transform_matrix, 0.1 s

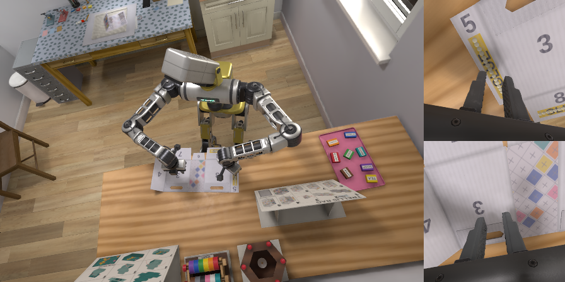R 454 -109 76, 0 -1 -100, -17 98 -1, 24. L 400 160 54, -1 7 -100, -48 -88 -6, 24. Base. Camera 747 310 1178, -40 -23 -89, -21 96 -16
right matrix: -0.985 -0.173 -0.001 0.454 -0.173 0.985 -0.006 -0.109 0.002 -0.006 -1.000 0.076; gripper: 0.024
left matrix: 0.877 -0.480 -0.012 0.400 -0.478 -0.875 0.073 0.160 -0.046 -0.058 -0.997 0.054; gripper: 0.024
base: 0.000 0.000 0.000

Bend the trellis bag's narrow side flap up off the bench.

right matrix: -0.985 -0.173 -0.001 0.449 -0.173 0.985 -0.004 -0.084 0.001 -0.004 -1.000 0.062
left matrix: 0.999 -0.037 -0.018 0.399 -0.035 -0.995 0.094 0.197 -0.021 -0.094 -0.995 0.046
